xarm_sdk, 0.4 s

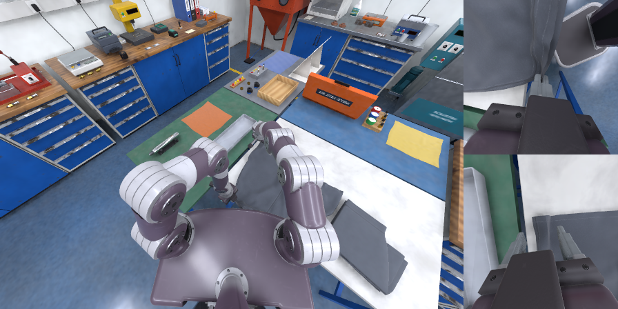R 648 -162 893, 35 -22 -91, -53 -85 0, 65. L 276 13 841, 2 -21 -98, -79 59 -14, 3. Base. Camera 14 3 1691, 55 3 -84, 5 -100 0
right.set_servo_cartesian([647.8, -161.8, 893.0, -180.0, -24.2, -32.2])
right.set_gripper_position(592)
left.set_servo_cartesian([275.7, 13.2, 840.6, -171.6, -9.0, -127.9])
left.set_gripper_position(28)
base.move(0.0, 0.0, 0.0)

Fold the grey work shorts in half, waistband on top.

right.set_servo_cartesian([654.8, -164.6, 884.9, -180.1, -23.1, -33.5])
right.set_gripper_position(529)
left.set_servo_cartesian([275.5, 13.4, 840.5, -171.7, -9.0, -127.9])
left.set_gripper_position(0)
base.move(0.1, 0.0, 0.0)
